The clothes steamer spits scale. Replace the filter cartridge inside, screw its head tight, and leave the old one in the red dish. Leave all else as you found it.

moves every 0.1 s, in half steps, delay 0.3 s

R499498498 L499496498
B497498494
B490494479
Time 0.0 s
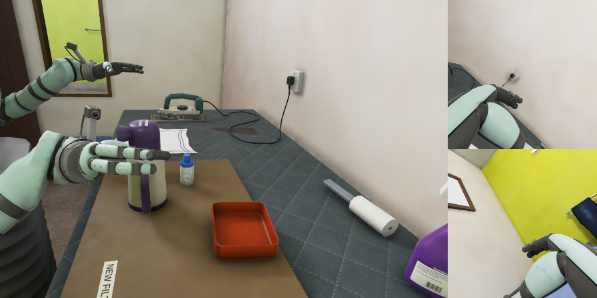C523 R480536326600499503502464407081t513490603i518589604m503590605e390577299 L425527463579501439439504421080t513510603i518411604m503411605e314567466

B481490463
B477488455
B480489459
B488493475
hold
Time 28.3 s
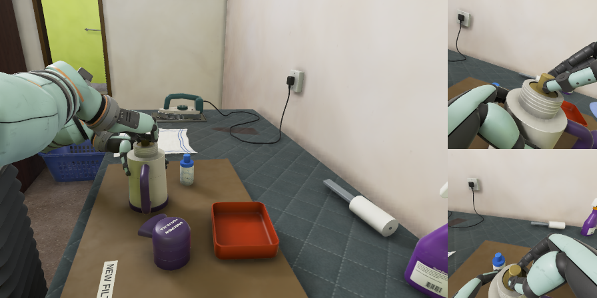C523 R459553386494574567600500509005t512527604i513551605m505537558e454514283 L458571388555544429421500438074t513502605i518415605m504416606e353576437

R497436499m500500498e504452498
R497432499
R498428496
R502428495t505522492m500501498
R508438494500502500500
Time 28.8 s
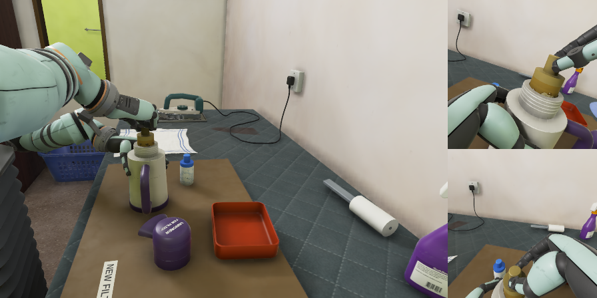C523 R459543386494574566600500509005t511527604i514551605m506537555e455505283 L458571388555544429421500438074t513502605i518415605m504416606e353576437

R530472485500506500500
R555510476500512500500 Lt500472500i500516502m499516500
R572534466500516500500 Lt500491501i500505501m500505500
R582542458500520500500 L497498499t500501500i500499500m500499500
R586544457500520500500 Lt499501500i500498500m500499500
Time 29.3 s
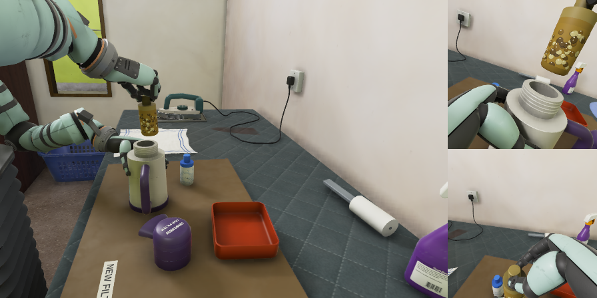C523 R464531384496574567600500506005t512527604i515551605m506538553e453498279 L458571388555544429421500438074t513502605i518415605m504416606e353576437

R585544459499520498500t505522491e493516486 L496494502t499501500i500499500m500498500
R585544459499520498500 Lt499501500i499500500m500498500
R585544459500520500500 L496494502t500505499i499497499m499494498
R584546457500520500500 L492490506t500512495i499491495m499488494
R582544458499520498500 L485484514t500517490i500485490m499487492
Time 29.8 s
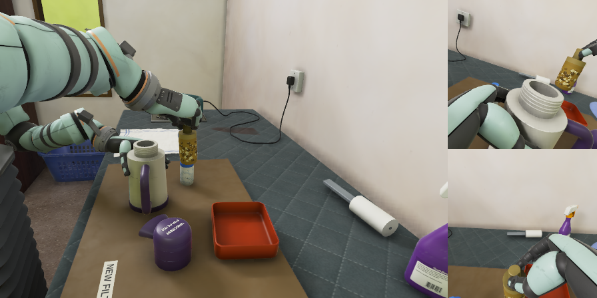C523 R488543373508574566599500488005t513527604i515551605m506538553e450504273 L458571388555544429421500438080t513506604i519411604m504414606e353576437

R572544466499518498500 L473476531500500500500t499512493i500490493m500489493
R556544474499514498500 L464466545501500502500t498505496i500495497m500495497
R531538486499508498500e505520513 L458452550507500505500t500500499
R509528495500504500500 L456440551511500508500t501500500i500501501
R498512501 L464440543514500511500t501500500e517476547
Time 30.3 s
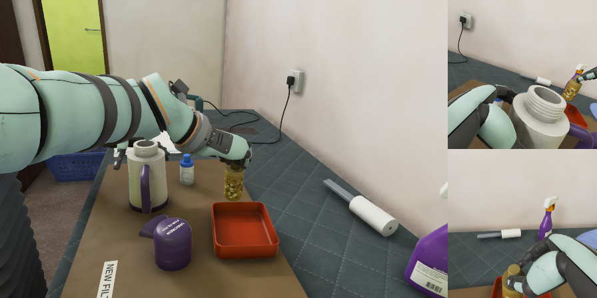C523 R509555362518575564596501473005t514527604i514551605m506538553e450509273 L455568391555544429421500438080t513522597i518399596m504400599e351576440

R497502499 L472446532515500512500
L482460522512500510500
L488474513507500505500
L494486505
hold
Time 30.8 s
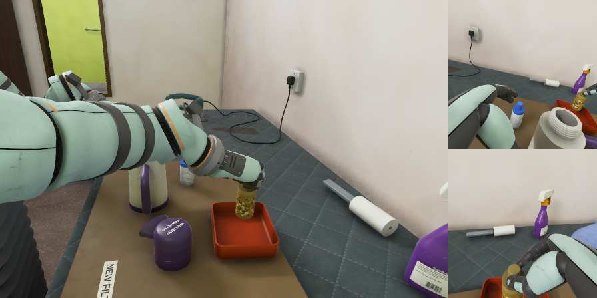C523 R513562360520575564595501469005t514527604i514551605m506538553e450512275 L445555404551555435422500438080t513522596i518399597m504399598e351571451

hold
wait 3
Lt500499501i499502501m500506501
Lt502496503i497506504m500528501
Lt502492506i496509506m500555485
Lt499490506i496510506m501555468
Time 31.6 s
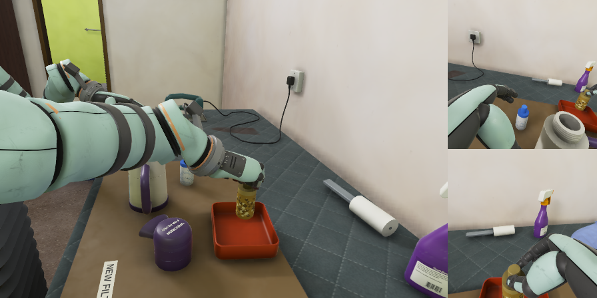C523 R513562360520575563595501469005t514527604i514551605m506538553e450512275 L444552405550559436422500438080t513522596i518399597m504400598e353570453

Lt500492504m502534468
Lt499495502m502512480
hold
Lm500501495
R498498501t502520492i502481492 Lt500497501i500503501
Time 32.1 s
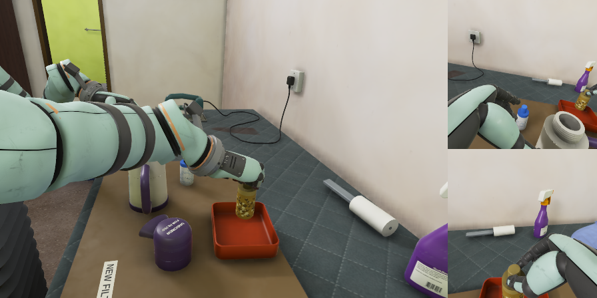C523 R513562360520575563595501469005t514527604i514551605m506538553e450512275 L444552405550559436422500438062t513512603i513412604m505462568e353570453

R498504501t502517494i502484494 L501492502t500492501i500508501
R496514500t502515495i501486495 L504488503t500489501i500512501
R495528498t501513496i500487495 L511490504503500501500t500488501i500510500
R496536497t501512496i500488495 L521496505504500503500t500488500
R496534497t501511496i502489496 L530504507504500504500t500488500i500506499
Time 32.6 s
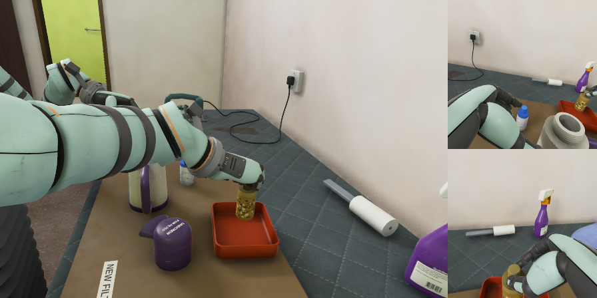C523 R514563360520575563595500469005t514527604i515551605m506538553e450513275 L445551406550559436422500438052t513506604i513419606m505463563e354570453

R497524499t501511497i502490497 L538510508506500504500t500489500i500509500
R496518500t501510497 L544514511507500505500t500490500i500511500
R496512502t501507498i501492498 L552516514507500505500t500498500i500502500m500500499
Rt500502499i500497499 L554516513507500505500t500493499i500506499m500500498
R497498499t499500500i499500500 L554516513508500507500t500499500i500503500m501500500e541476506
